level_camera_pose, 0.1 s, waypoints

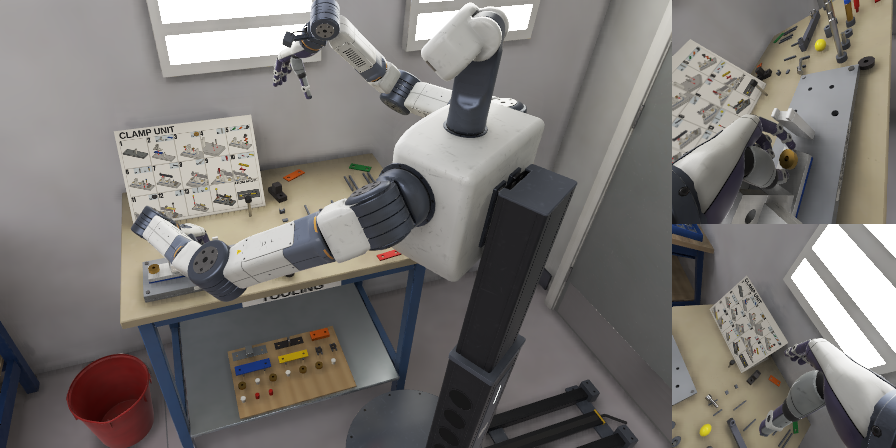R -107 554 1241, 0 100 0, -74 0 67, 96, tips 15 -12 123, 21 106 124, 4 106 125, -13 107 122, -28 104 102. L -370 956 1012, 2 100 1, -45 2 -90, 10, tips 0 -29 124, 30 -63 126, 7 -44 69, -10 -42 62, -22 -40 56. Base. Camera 1015, 1 63 77, 100 -2 0
R473638560500600500426500567096t500500500i500500500m500500500r500500500l500500500 L408739503502600501455502410010t500500500i500500500m500500500r500500500l500500500 B500500500

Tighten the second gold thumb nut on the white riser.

L408739503502600501455502411020t517507500i485494500m500500498l501500499
